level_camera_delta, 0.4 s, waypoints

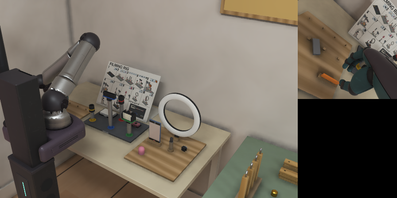R -499 906 1580, 0 100 0, 55 0 83, 27, tips 15 26 124, 24 68 125, 7 68 126, -10 41 66, -21 39 59. Base. Camera 1781, 1 47 88, 100 -2 0

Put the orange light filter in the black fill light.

R493538501500500500501t500500500i500500500m500500500r500500500l500500500 B500500500
